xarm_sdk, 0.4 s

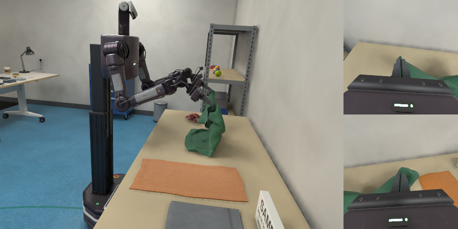R 650 -266 1102, 85 -6 -52, -7 -100 0, 3. L 651 155 1101, 86 0 -52, 2 -100 3, 3. Base. Camera 585 -1554 1417, -11 95 -29, 99 14 6
right.set_servo_cartesian([650.0, -266.2, 1101.7, 179.7, -58.7, -3.9])
right.set_gripper_position(19)
left.set_servo_cartesian([650.5, 154.9, 1101.5, 176.5, -58.9, 4.0])
left.set_gripper_position(20)
base.move(0.0, 0.0, 0.0)

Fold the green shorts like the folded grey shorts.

right.set_servo_cartesian([687.3, -267.0, 1052.6, 179.5, -57.0, -3.1])
left.set_servo_cartesian([687.6, 154.7, 1053.5, 177.2, -57.3, 3.4])
left.set_gripper_position(35)
